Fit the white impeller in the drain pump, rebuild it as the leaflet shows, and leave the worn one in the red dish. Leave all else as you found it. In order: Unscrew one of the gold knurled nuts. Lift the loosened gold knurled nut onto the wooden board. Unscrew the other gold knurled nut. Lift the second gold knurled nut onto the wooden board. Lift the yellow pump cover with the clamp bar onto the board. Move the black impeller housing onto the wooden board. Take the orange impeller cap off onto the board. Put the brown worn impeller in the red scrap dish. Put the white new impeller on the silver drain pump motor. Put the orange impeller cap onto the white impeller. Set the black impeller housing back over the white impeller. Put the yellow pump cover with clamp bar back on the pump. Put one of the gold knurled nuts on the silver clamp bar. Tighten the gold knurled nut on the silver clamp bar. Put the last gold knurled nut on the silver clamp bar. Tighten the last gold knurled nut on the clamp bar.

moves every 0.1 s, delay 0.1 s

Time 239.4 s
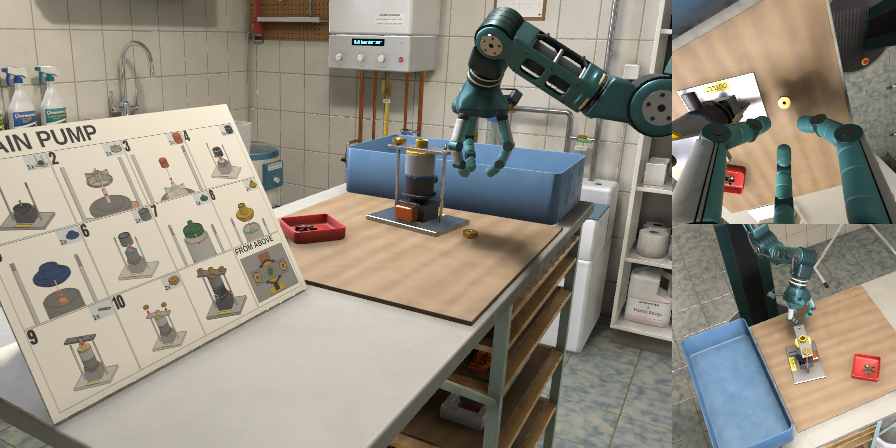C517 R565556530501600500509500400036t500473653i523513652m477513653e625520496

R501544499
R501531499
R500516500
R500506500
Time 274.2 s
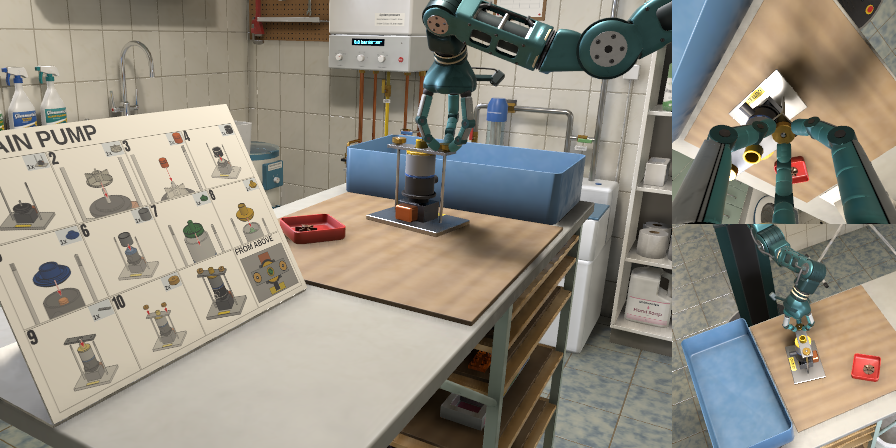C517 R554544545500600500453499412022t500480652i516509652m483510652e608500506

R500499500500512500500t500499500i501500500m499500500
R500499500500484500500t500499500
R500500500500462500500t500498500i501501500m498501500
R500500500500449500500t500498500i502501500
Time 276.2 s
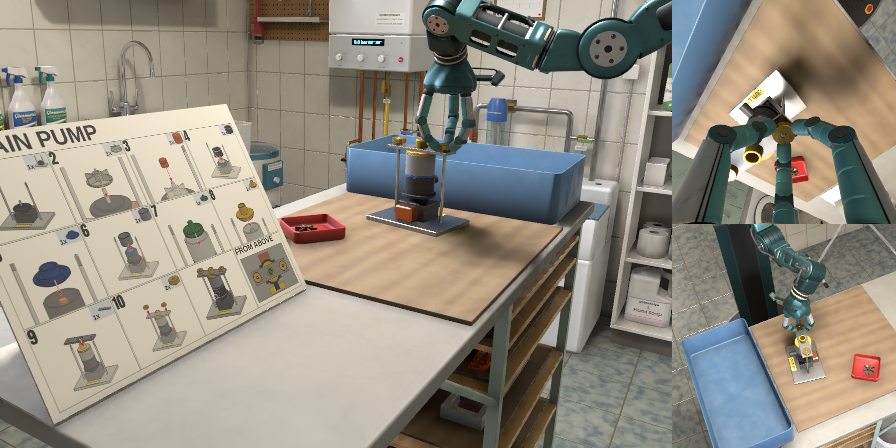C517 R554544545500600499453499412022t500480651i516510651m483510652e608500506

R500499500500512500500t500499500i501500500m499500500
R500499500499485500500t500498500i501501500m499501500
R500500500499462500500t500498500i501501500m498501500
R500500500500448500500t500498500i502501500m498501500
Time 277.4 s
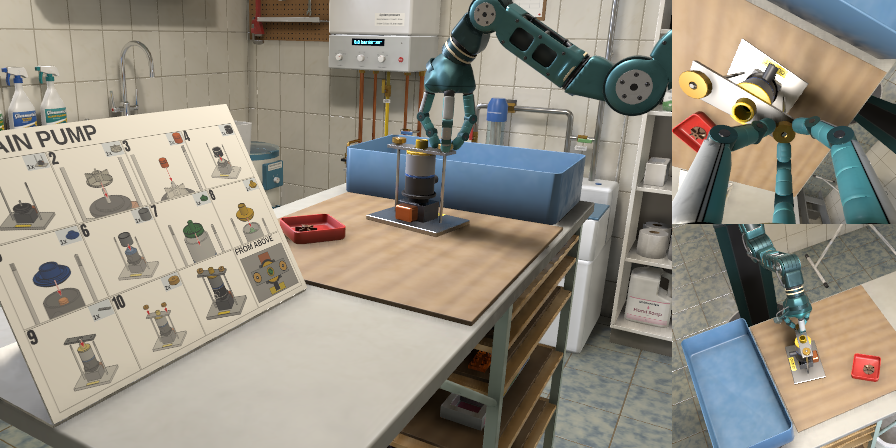C517 R554544545500600501578500438024t500480653i518510654m482510654e621514507

R500501500499538500500t500508496i487493493m514492493
R500500499500552499500i487493493m514492492
R500500500500557499500t500509496i486492493m515491492
R500500500501558499500t500510496i486492493
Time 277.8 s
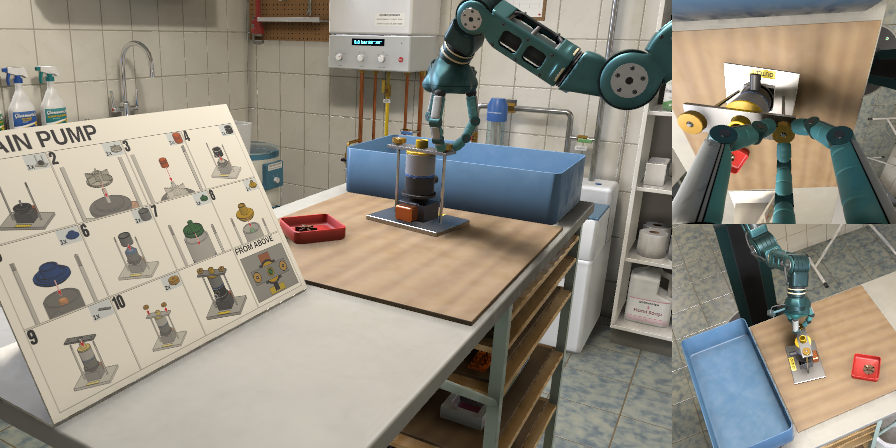C517 R554544545500600499534499406022t500480652i516509653m483510652e618511505

R500500500501558500500
R500500500500557500500
R500499500500552500500t500507497i489494495m511493495
R500499500500534499500t500502499i496498498m504498498
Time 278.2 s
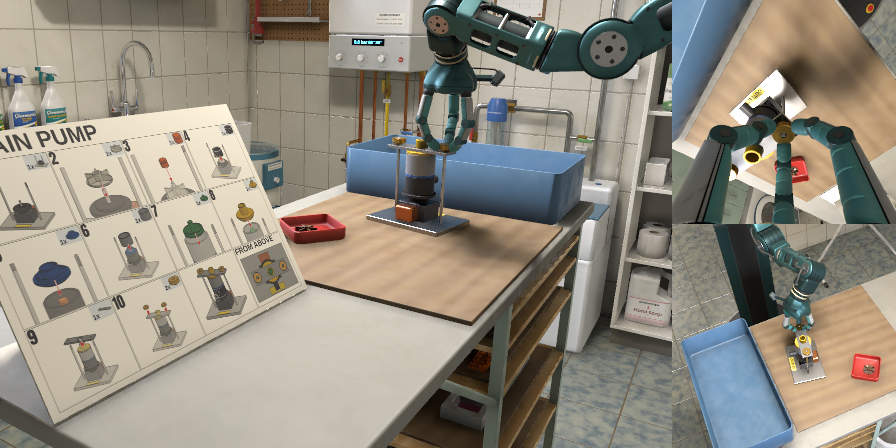C517 R554544545499600499453499412022t500480652i516509653m483510652e608500506

R500499500500516499500t500499500i501500500m499500500
R500499500500505500500t500499500i501501500
Rt500498500i501501500m499501500
Rt500498500i502501500m498501500
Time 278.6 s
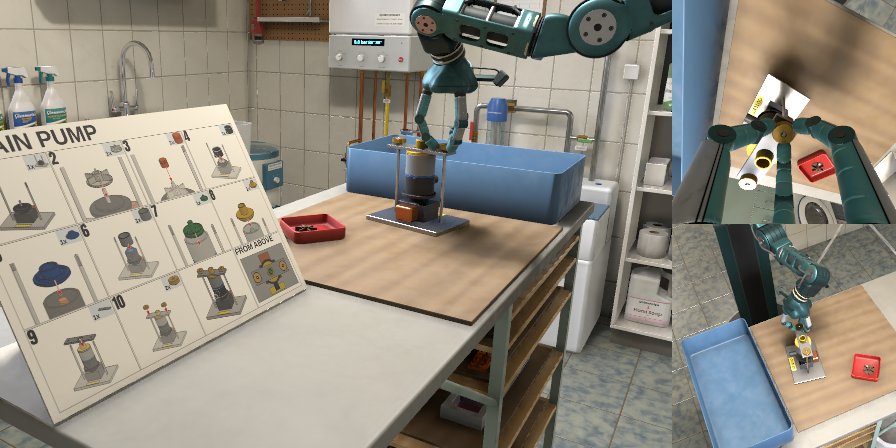C517 R554544545500600500434500425026t500478652i518510653m482511653e604492508

Rt500496500i503502500m497502500
Rt500498500
Ri503501500
R500500500500497500500
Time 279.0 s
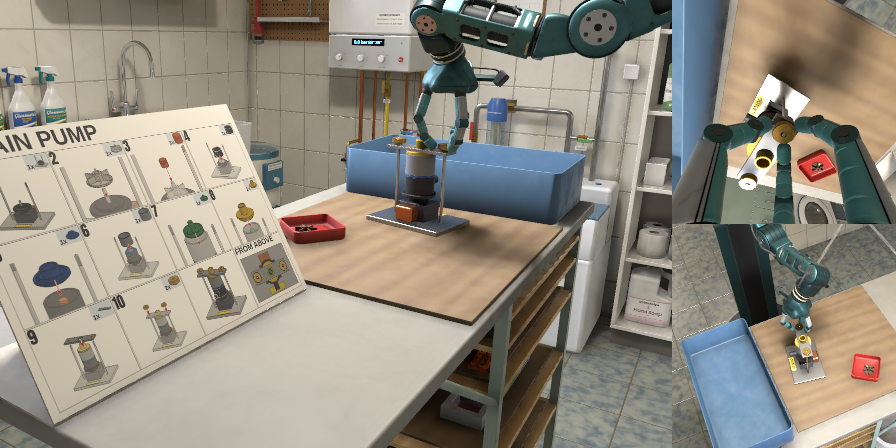C517 R554544545500600500434500425032t500475652i521512653m479512653e604492508

R500500500500480500500m499500499
R500501500500461500500t500499500
R501501500500449500500
R501500500500443500500i500500499
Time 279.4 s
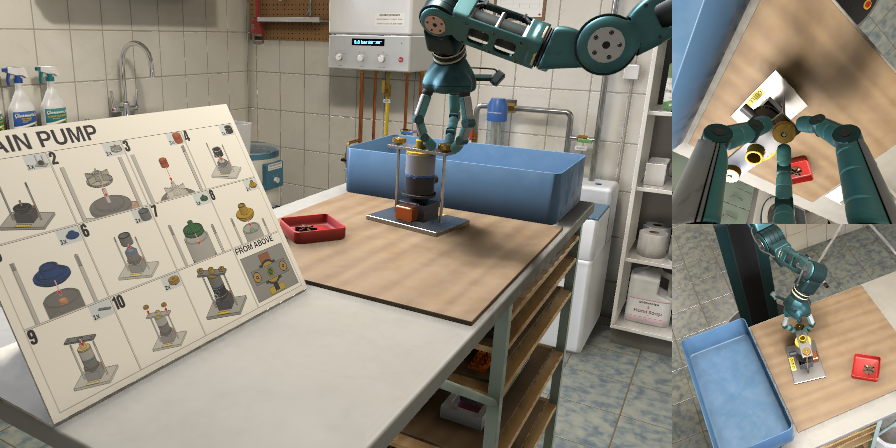C517 R553544545500600500466500406034t500475652i522513653m478513652e607498506

R501500500500442500500
R501500500500442500500t500503500i496498500m502499500
R501500501500443501500t500505500m504498500
R500500501500448501500t500505500i496498500
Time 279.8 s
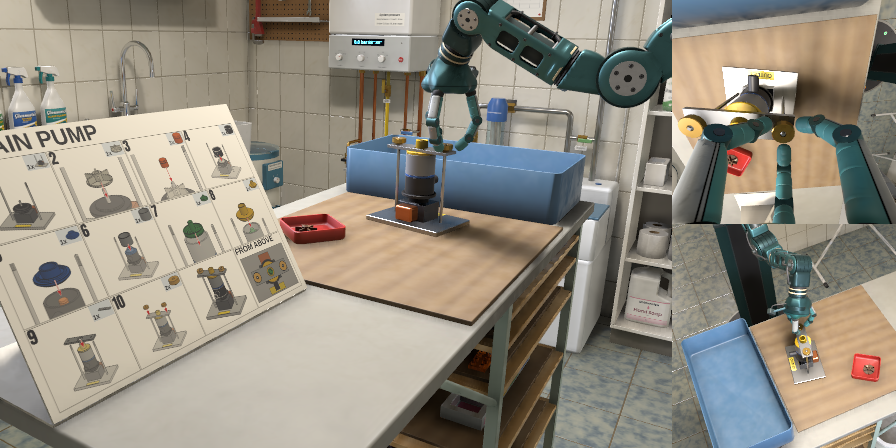C517 R554544544501600500548499412031t500476652i521512653m479512652e617511505

R500500501500466501500t500505500i495497500m504498500
R500500501500488500500t500500499i498499500m504498500
R501500500500515500500t500501499m501500500
R501500499500538500500t500505498i494496497m505497498
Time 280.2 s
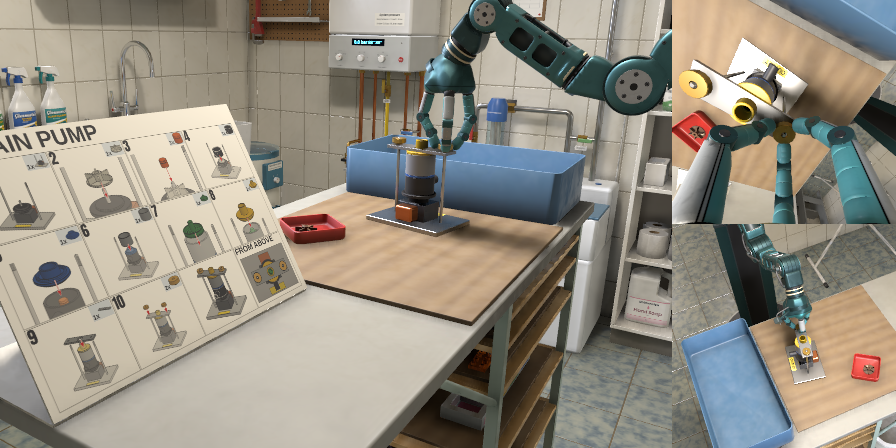C517 R554544545500600500576500435025t500479652i518510653m482511653e621514507

R500501499500552500500t500509497i490494495m510494495
R499501500500557500500t500511496i489494494m511494494
R499500500500559499500t500511496i488493494m512493494
R500500500500559499500t500511495i487492493m512492493
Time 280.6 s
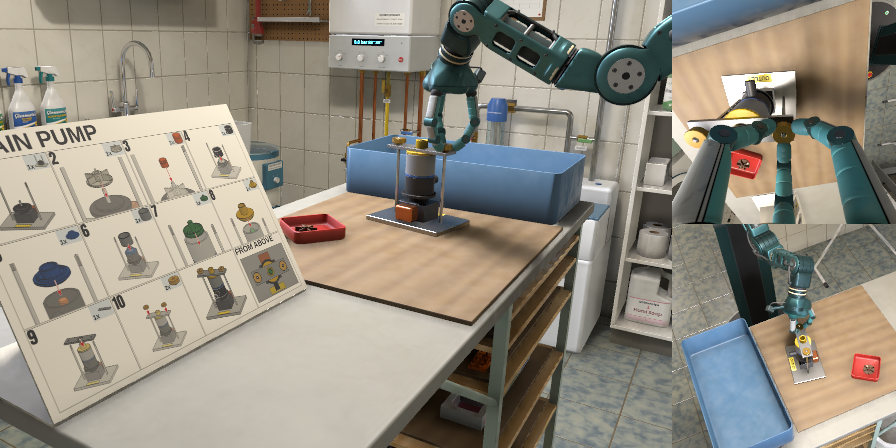C517 R554544545499600499514499401023t500480652i517510652m483510652e616510505

R500500500500558499500
R500500500501553499500t500508496i490494495m509494495
R500499500501535499500t500503499i497498499m503498499
R500499500500512500500t500499500i501500500m499500500
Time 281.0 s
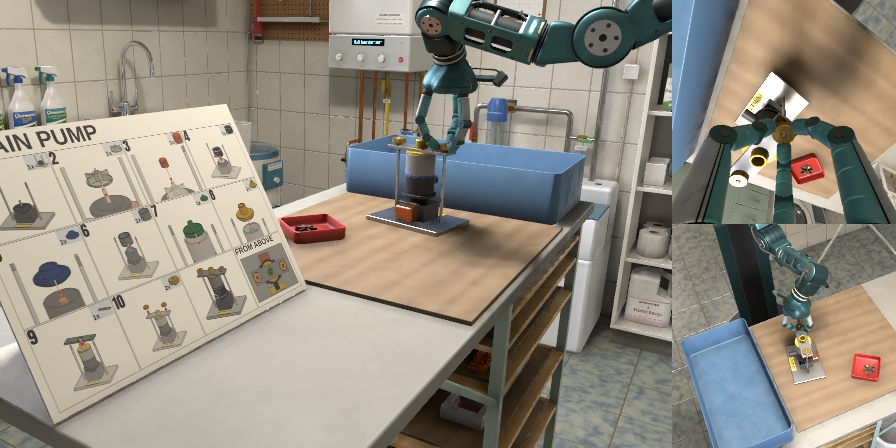C517 R554544545500600500440500420023t500480652i517510652m483510652e606496507

R500499500499484500500t500499500i501501500m499501500
R500500500499462500500t500498500i501501500m498501500
R500500500500449500500t500498500i502501500m498501500
R501500500501443500500t500497500i503502500m498501500
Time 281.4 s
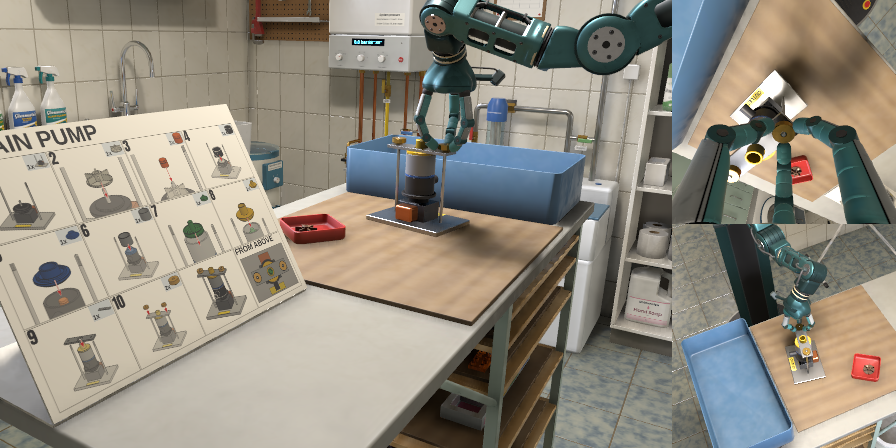C517 R553544545500600499466499406027t500478652i519511653m481511652e607498507

R501500500501442500500
R501501501500442500500t500503500i496498499m502499500
R501500501500443501500t500505500i495497500m503498501
R501500501500448501500t500505500
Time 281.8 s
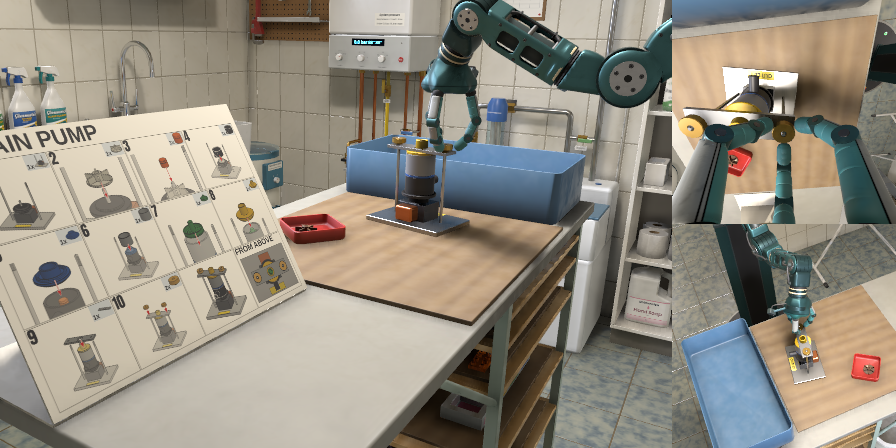C517 R554544545501600500547499412028t500477652i519511652m481511652e617511505

R500500501500466501500t500500499i500500499m504498500
R500500500500488500500t500503499i497498498m503498498
R500501499500515500500t500506497i491495496m509495495
R500500500499538500500t500507498
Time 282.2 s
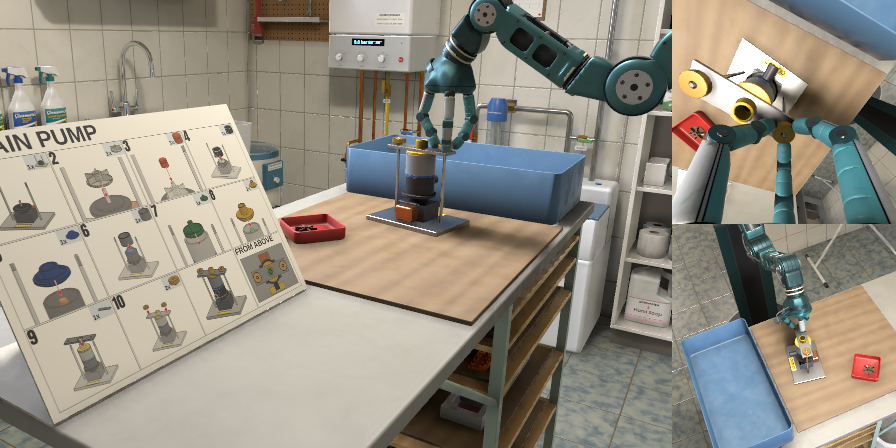C517 R554544545500600500576500435025t500479652i518510652m482510653e621514507

R500500500499551500500t500507498i490494496m510495496
R500500500500557500500t500508497i489494495m510494495
R500500499501559499500t500509496i488493494m512493494
R499500499500559499500t500510495i487492493m514492493
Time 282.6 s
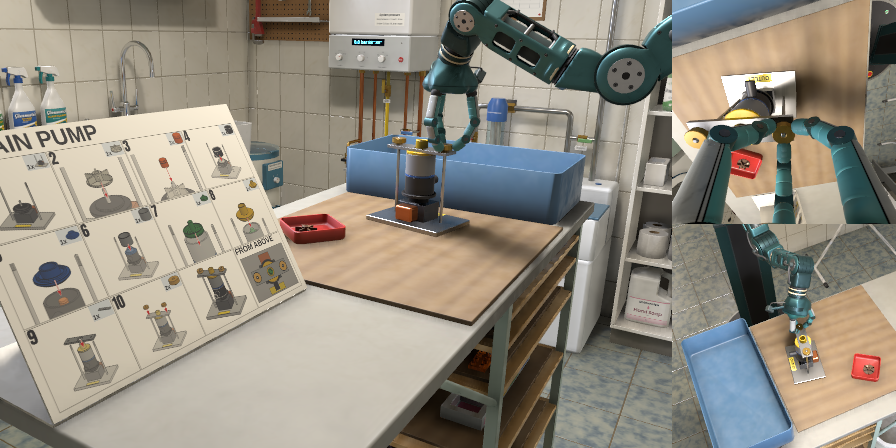C517 R554544545499600499513499401023t500480652i517510652m482510652e616510505

R499500500500557499500t500511495
R500499500500553499500t500508497i490494495m510494495
R500499500501535499500t500502499i496498498m503498498
R500499500500513499500t500499500i501500500m499500500
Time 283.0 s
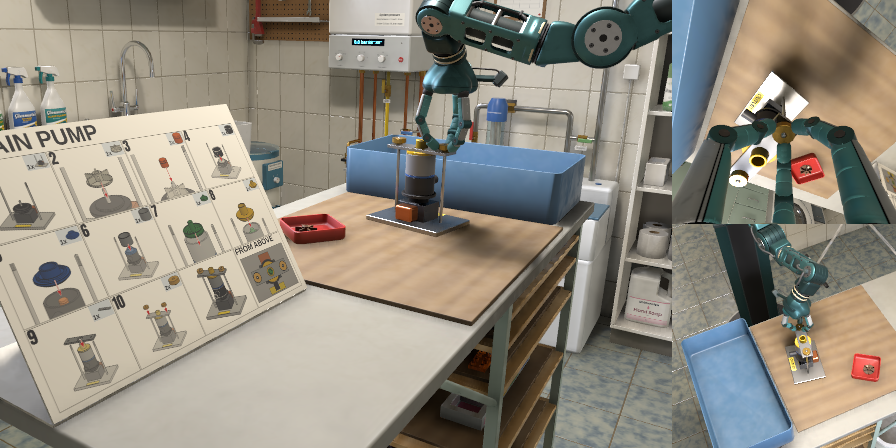C517 R554544545500600500440500420023t500480652i517510652m483510652e606496507

R500499500500485500500t500498500m499501500
R500500500500462500500t500498500i501501500m498501500
R501500500500449500500t500498500i501501500m498501500
R501500500500443500500t500497500i502501500m497502500
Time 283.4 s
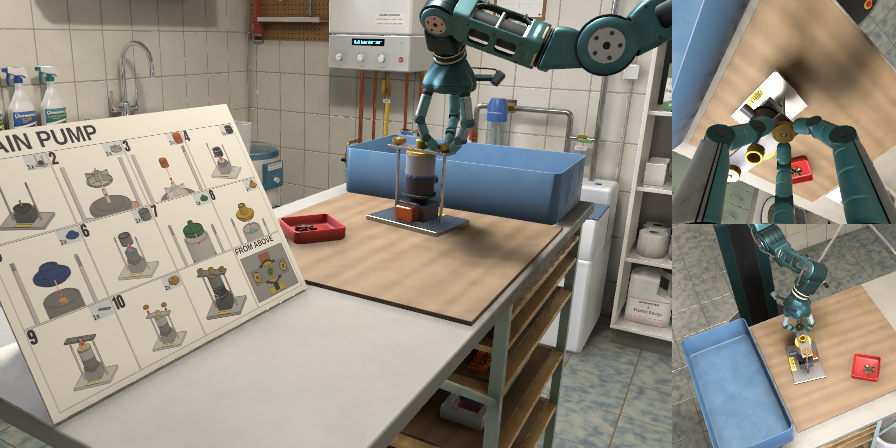C517 R553544545500600500467500406027t500477652i519511653m481511652e607499506

R501500500500442500500t500499500m498501500
R501501501500442500500t500503500i497498500m502499500
R501500501500444500500t500505500i495497500m504498500
R500500501500448501500
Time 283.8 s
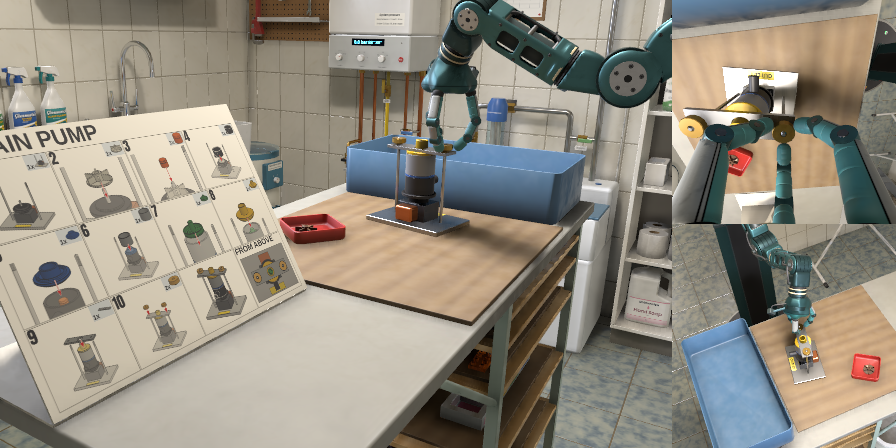C517 R554544545501600500547499412028t500478652i519511653m480512652e617511505

R500500500500465501500t500499500i499500499m504498500
R500500500500487501500t500501499i497498498m501499499
R500501500500515500500t500506498i491495496m507496497
R500500500500538500500t500510497i488493495m510494495
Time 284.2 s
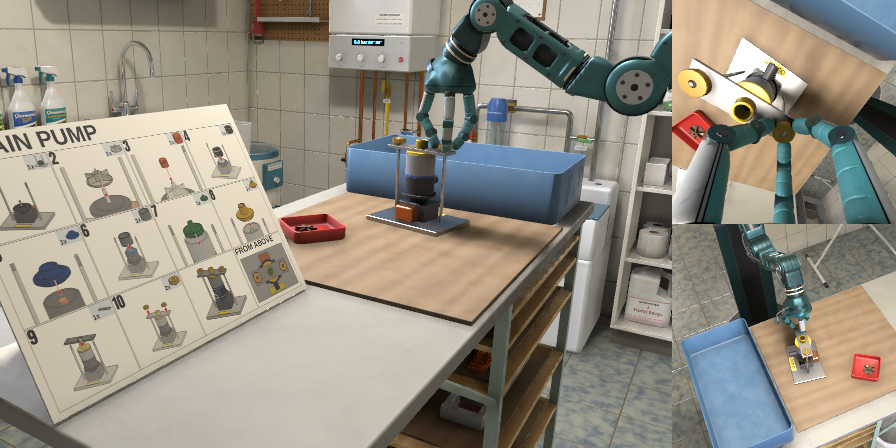C517 R554544545500600500577500436025t500478652i518510653m482511653e621514507

R500500499500552500500t500509497i488493495m511494495
R499500500500557500500t500509496i488493494m512493494
R499500500500559499500t500510495i487492493m513492493
R499500500500560499500i486492493
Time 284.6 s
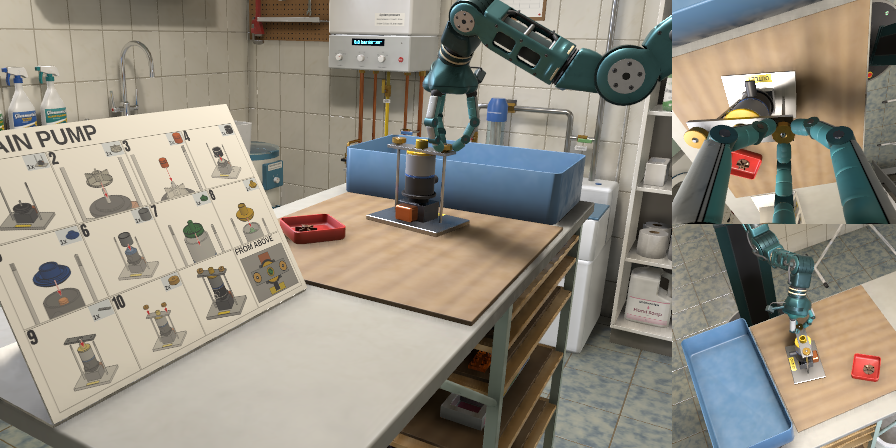C517 R554544545500600499514499401022t500480652i516509653m483510652e616510505

R499499500500558499500
R500499500501553499500t500508497i489494495m510494495
R500499501501536499500t500503499i496498498m503498499
R501499501501517499500t500501500i501500500m499500500
